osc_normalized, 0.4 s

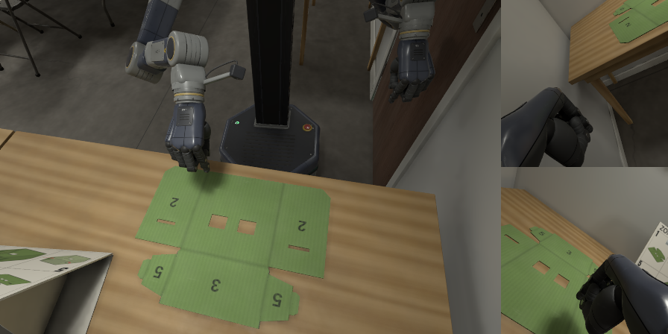R 606 -56 93, 25 12 -96, 97 1 25, 0, tips 21 44 80, 17 47 124, 6 43 74, -10 40 66, -22 39 60. L 336 361 69, 5 -4 -100, -98 -18 -4, 0, tips 22 -44 80, 17 -46 124, 6 -44 75, -10 -40 66, -22 -39 60. Base. Camera 921 129 601, -54 -15 -83, -16 99 -7

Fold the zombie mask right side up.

[0.150, -0.354, -0.109, 0.039, -0.400, -0.086, 1.00, 0.000, 0.000, 0.000, 0.000, 0.000, 0.000, 0.000, 0.000, 0.000, 0.000, 0.000, 0.000, 0.000, 0.000, 0.000, 0.000, -0.002, 0.001, 0.000, 0.000, 0.000, 1.00, 0.000, 0.000, 0.000, 0.000, 0.000, 0.000, 0.000, 0.000, 0.000, 0.000, 0.000, 0.000, 0.000, 0.000, 0.000, 0.000, 0.000, 0.000]
